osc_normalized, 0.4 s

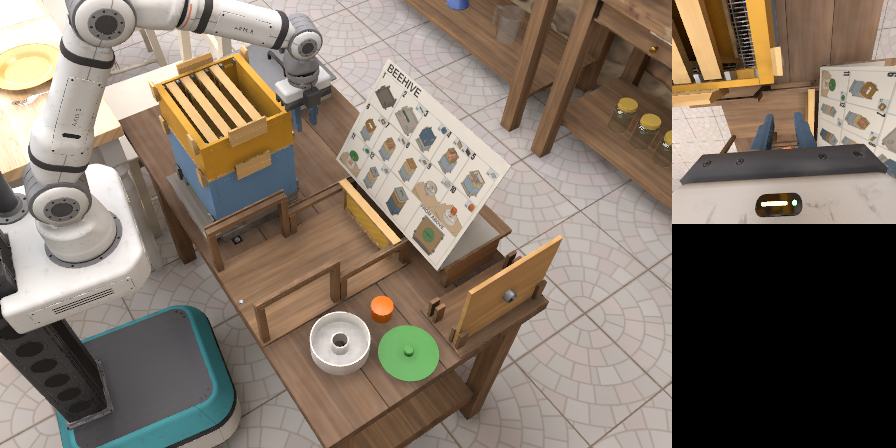R 591 -9 338, 0 0 -100, 99 14 0, 28. Base. Camera 226 -966 1288, 25 56 -79, 91 -42 0

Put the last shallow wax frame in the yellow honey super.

[0.267, -0.204, -0.454, 0.000, 0.000, 0.000, 0.49, 0.000, 0.000, 0.000]
